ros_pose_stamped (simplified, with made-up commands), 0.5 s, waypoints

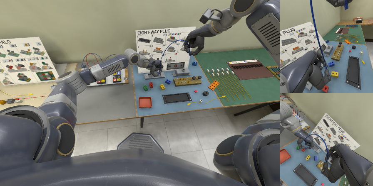R 529 -201 339, -20 0 -98, 90 41 -18, 1, tips 18 34 106, 20 54 108, 7 45 62, -10 43 56, -22 42 51. L 535 -82 164, -22 -44 -87, -81 57 -9, 0, tips 18 -34 106, 19 -55 109, 6 -44 64, -9 -41 57, -21 -40 52. Base. Camera 100 4 664, 49 5 -87, 9 -100 0
right_pose: {position: {x: 0.5287, y: -0.2007, z: 0.3389}, orientation: {x: -0.542, y: -0.834, z: 0.054, w: 0.086}}
right_gripper: {position: 0.0007}
right_thumb: {thumb_x: 0.0183, thumb_y: 0.0341, thumb_z: 0.1065}
right_index: {index_x: 0.0199, index_y: 0.0544, index_z: 0.1084}
right_middle: {middle_x: 0.0068, middle_y: 0.0452, middle_z: 0.0624}
right_ring: {ring_x: -0.0102, ring_y: 0.0427, ring_z: 0.0563}
right_little: {little_x: -0.0218, little_y: 0.0416, little_z: 0.0511}
left_pose: {position: {x: 0.5346, y: -0.0819, z: 0.1638}, orientation: {x: 0.436, y: -0.864, z: 0.151, w: 0.201}}
left_gripper: {position: 0.0000}
left_thumb: {thumb_x: 0.0175, thumb_y: -0.0343, thumb_z: 0.1062}
left_index: {index_x: 0.0192, index_y: -0.0548, index_z: 0.1086}
left_middle: {middle_x: 0.0065, middle_y: -0.0438, middle_z: 0.0644}
left_ring: {ring_x: -0.0095, ring_y: -0.0410, ring_z: 0.0575}
left_little: {little_x: -0.0211, little_y: -0.0404, little_z: 0.0523}
base: {forward: 0.0000, left: 0.0000, turn_left: 0.000}

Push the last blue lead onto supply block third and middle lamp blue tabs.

right_pose: {position: {x: 0.5843, y: -0.1155, z: 0.3030}, orientation: {x: -0.602, y: -0.791, z: -0.029, w: 0.100}}
right_gripper: {position: 0.0000}
right_thumb: {thumb_x: 0.0195, thumb_y: 0.0413, thumb_z: 0.1034}
right_index: {index_x: 0.0206, index_y: 0.0469, index_z: 0.1036}
right_middle: {middle_x: 0.0068, middle_y: 0.0445, middle_z: 0.0631}
right_ring: {ring_x: -0.0105, ring_y: 0.0422, ring_z: 0.0558}
right_little: {little_x: -0.0214, little_y: 0.0415, little_z: 0.0510}
left_pose: {position: {x: 0.5780, y: 0.0119, z: 0.1844}, orientation: {x: 0.528, y: -0.809, z: 0.174, w: 0.189}}
left_thumb: {thumb_x: 0.0177, thumb_y: -0.0388, thumb_z: 0.1042}
left_index: {index_x: 0.0198, index_y: -0.0498, index_z: 0.1060}
left_middle: {middle_x: 0.0065, middle_y: -0.0448, middle_z: 0.0624}
left_ring: {ring_x: -0.0105, ring_y: -0.0420, ring_z: 0.0565}
left_little: {little_x: -0.0211, little_y: -0.0414, little_z: 0.0513}
